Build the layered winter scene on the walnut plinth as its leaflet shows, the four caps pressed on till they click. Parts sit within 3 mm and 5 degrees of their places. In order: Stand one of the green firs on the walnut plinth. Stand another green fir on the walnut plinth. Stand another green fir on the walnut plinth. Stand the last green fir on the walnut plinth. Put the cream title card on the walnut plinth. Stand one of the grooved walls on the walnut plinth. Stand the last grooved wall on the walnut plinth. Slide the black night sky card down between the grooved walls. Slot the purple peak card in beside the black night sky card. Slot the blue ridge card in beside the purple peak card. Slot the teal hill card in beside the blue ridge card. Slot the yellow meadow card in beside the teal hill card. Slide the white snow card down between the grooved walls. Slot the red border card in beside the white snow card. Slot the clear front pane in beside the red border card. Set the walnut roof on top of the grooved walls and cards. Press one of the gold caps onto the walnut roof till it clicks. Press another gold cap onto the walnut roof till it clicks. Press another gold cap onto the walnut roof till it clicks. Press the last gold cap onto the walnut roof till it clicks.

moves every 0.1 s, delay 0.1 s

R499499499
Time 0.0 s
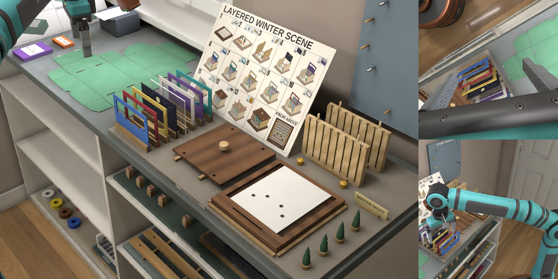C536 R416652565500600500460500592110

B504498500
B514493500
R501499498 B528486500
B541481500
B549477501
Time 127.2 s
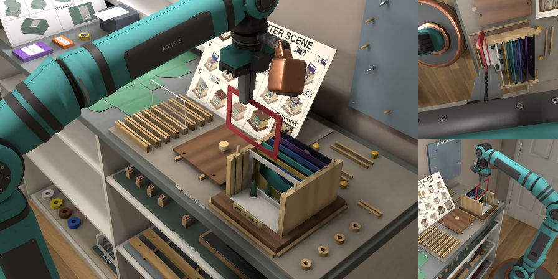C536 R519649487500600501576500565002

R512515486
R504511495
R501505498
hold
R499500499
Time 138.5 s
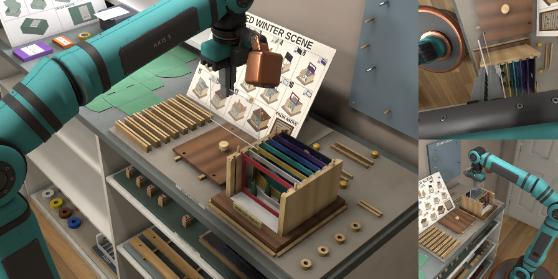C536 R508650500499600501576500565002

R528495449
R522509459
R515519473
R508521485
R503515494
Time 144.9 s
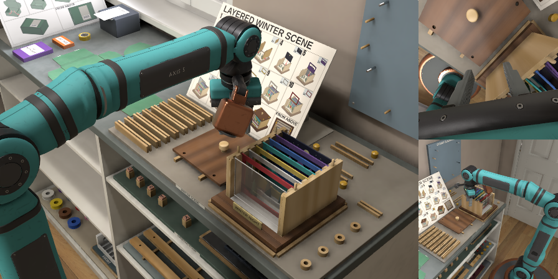C536 R510683515500600500600500500050

R489526541500523501500
R490530537500521500500
R491533531501517500500
R494532521501512500500
R496526511
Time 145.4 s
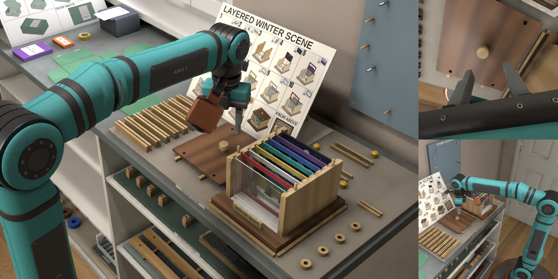C536 R506696531500600500595500469050

R498517503
R499508499
hold
hold
hold
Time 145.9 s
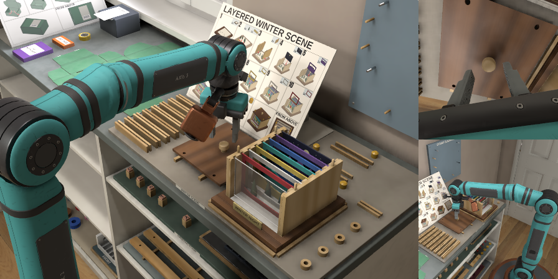C536 R506702533500600500594500466050

R500503500
R500508500
R500516500
R499521499
R499519499
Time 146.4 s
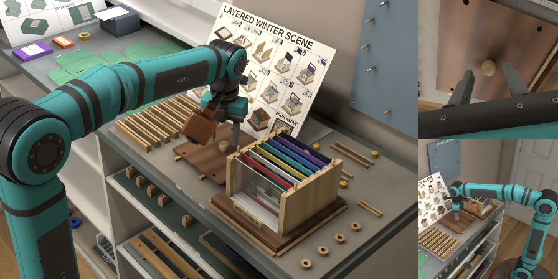C536 R506706533500600500594500466050

R500514499
R500507498
hold
R499500499
hold
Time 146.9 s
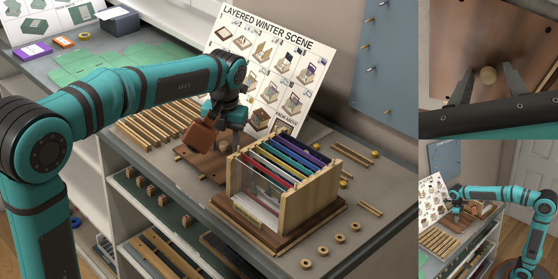C536 R506711533500600500594500466050

R499499499500501500460
R500498499500500500460
R500498499500500500462
hold
R499495499
R499488499
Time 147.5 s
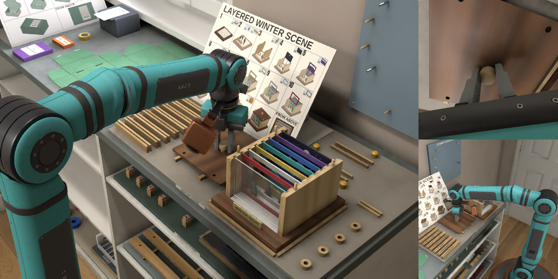C536 R506711533500600500594500466025

R499476499
R500461498
R501447497500499500500
R502437496500497500500
R504433493500494500500
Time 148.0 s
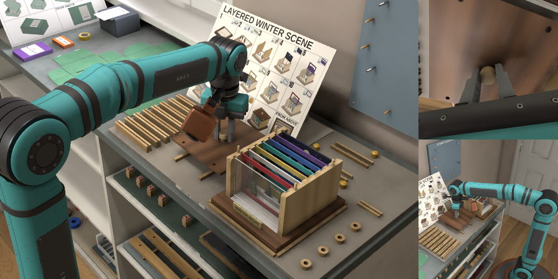C536 R506700533500600500594500466025

R506434490500491500500
R509443485501487500500
R512456481501483500500
R514471478500480500500
R515484476500478499500
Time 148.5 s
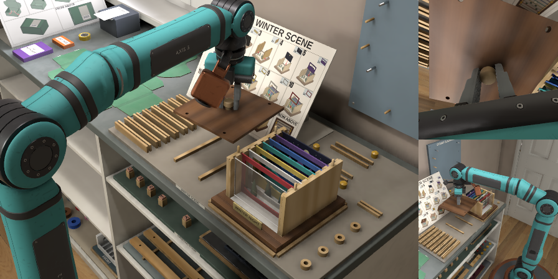C536 R510673528499600501599501484025

R516493476500477499500
R516497475500477499500
R516498475500477499500
R516498475500477499500
R515498475500477499500
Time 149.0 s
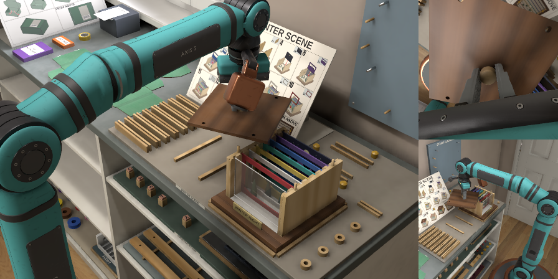C536 R517671518500600501598500519025

R516498475500477499500
R516498475499477500500
R516498475499477500500
R516498475500477499500
R516498475500477499500
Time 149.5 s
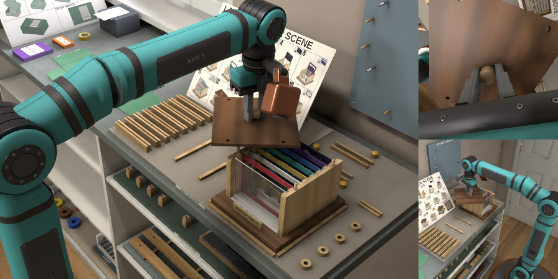C536 R523671508499600500587500549025

R516498475500477499500
R516499476500477500500
R516499476500477500500
R515499475500477499500
R515498475500477499500
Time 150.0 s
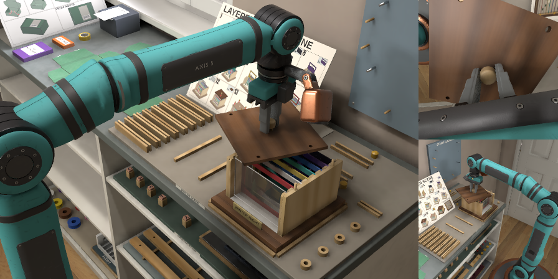C536 R531671497499600501562500579025

R514499476500478499500
R513500480500481499500
R510502484500485500500
R507504488500489500500
R504507493
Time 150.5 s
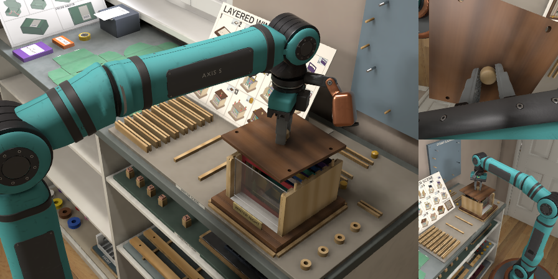C536 R537672488500600501536499593025

R501508497
hold
hold
hold
hold
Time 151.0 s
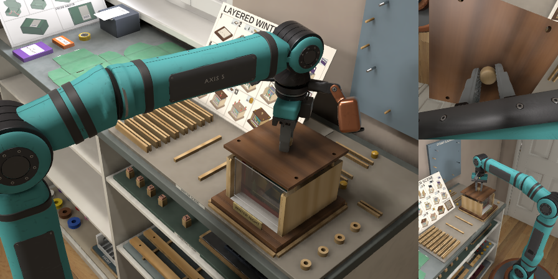C536 R538674487500600501533499594025

R499501499
R499503499
R499505499
R500505499
R500506499
R499506499
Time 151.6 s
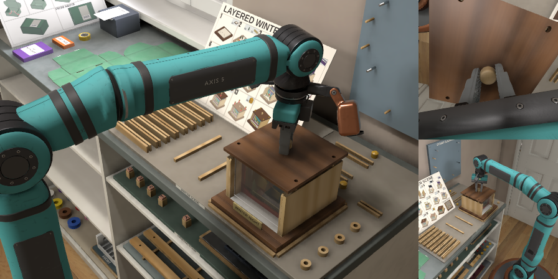C536 R538677487500600501533499594025

R499506500
R499505500
R499505500
R499504499
R499502499
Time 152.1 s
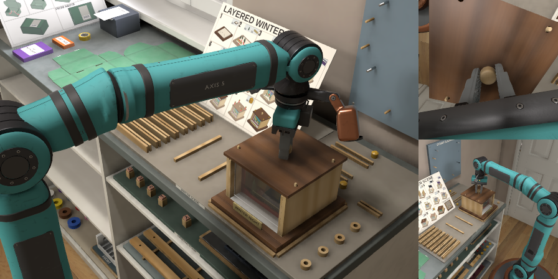C536 R538680487500600501533499594025

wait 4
R499499500
R499500500
hold
hold
R499500500500500500515
hold
hold
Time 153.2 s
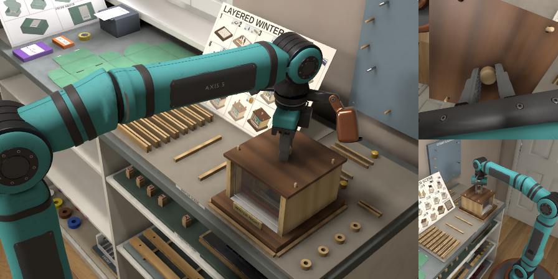C536 R538680487500600500533500594039

hold
R499496500
R499490500
R500479500
R500465502
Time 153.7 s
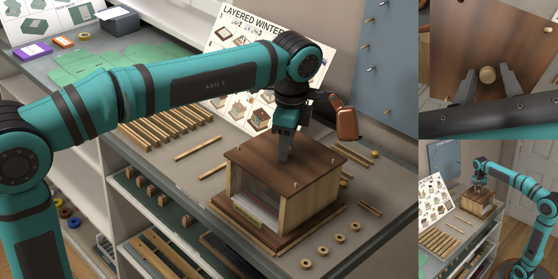C536 R538679487500600500533500594040

R503455507501500502500
R506454514502499504500
R512464524502498507497
R517483535503497510500
R521503544504497513500
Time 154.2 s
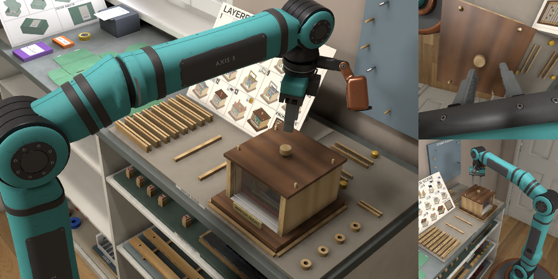C536 R542662495493600502531500595037

R524519548504497514500
R524530548504497514500
R523537547504497513500
R521543542504497512500
R518549536504498510500
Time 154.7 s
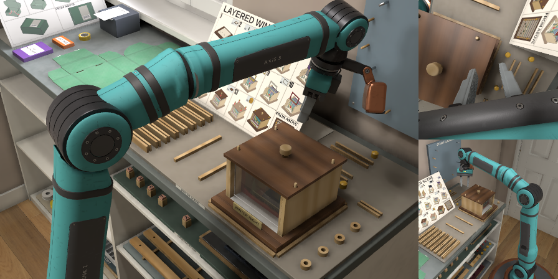C536 R552675515473596507527501596037

R514555528503498508500
R509559520503499506500
R506557513502499504500
R503552507
R501542503
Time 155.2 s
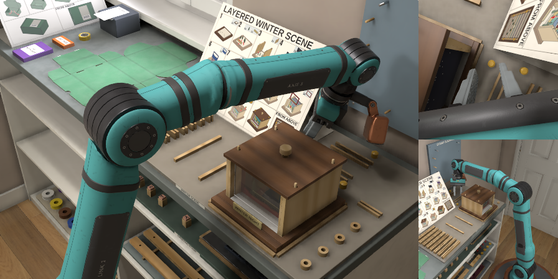C536 R557699524464593509525500597037

R500530500
R500518499
R500508499
hold
hold
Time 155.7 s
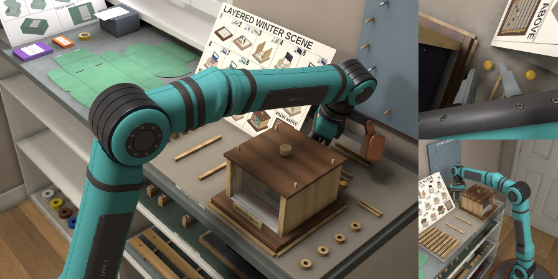C536 R557708524464593509525500597037

R499499499
hold
R498502499
R496509500
R493515501
R492518501
R493515501
